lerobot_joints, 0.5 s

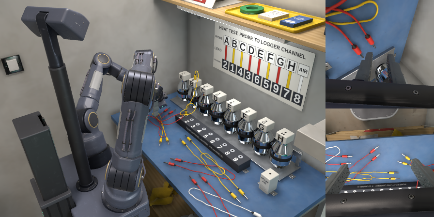R joints -49 20 5 94 -14 83 57, 307 33 346, 0 0 -100, 0 100 0, 110. L joints 38 52 41 97 -116 61 46, 596 382 92, 49 48 -73, 12 79 60, 24. Torso joints 512. Base. Camera -215 -931 1030, 44 72 -54, 83 -55 -5
{"right_j1.pos": -48.6, "right_j2.pos": 20.2, "right_j3.pos": 4.8, "right_j4.pos": 93.9, "right_j5.pos": -13.6, "right_j6.pos": 82.5, "right_j7.pos": 57.1, "right_grip.pos": 100, "left_j1.pos": 38.2, "left_j2.pos": 52.1, "left_j3.pos": 40.7, "left_j4.pos": 96.8, "left_j5.pos": -116.4, "left_j6.pos": 61.2, "left_j7.pos": 45.9, "left_grip.pos": 22, "t1.pos": 511.6, "forward.pos": 0.0, "left.pos": 0.0, "turn_left.pos": 0.0}

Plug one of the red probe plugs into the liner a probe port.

{"right_j1.pos": -48.6, "right_j2.pos": 20.2, "right_j3.pos": 4.8, "right_j4.pos": 94.0, "right_j5.pos": -13.6, "right_j6.pos": 82.5, "right_j7.pos": 57.1, "right_grip.pos": 100, "left_j1.pos": 35.5, "left_j2.pos": 54.5, "left_j3.pos": 36.3, "left_j4.pos": 84.8, "left_j5.pos": -98.2, "left_j6.pos": 78.0, "left_j7.pos": 5.7, "left_grip.pos": 22, "t1.pos": 511.8, "forward.pos": 0.0, "left.pos": 0.0, "turn_left.pos": 0.0}
